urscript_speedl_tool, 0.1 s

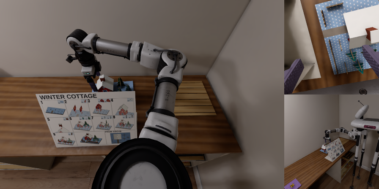R -241 463 441, 0 100 0, -11 0 99, 105. Base. Head 0 53. Camera 666, 0 80 61, 100 0 0

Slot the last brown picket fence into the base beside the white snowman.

speedl(in_tool([0.168, 0.079, -0.130, 0.00, 0.00, 0.00]), a=5)
rq_move(0)
set_base([0.000, 0.000, 0.00])
set_head([0.00, 0.00])
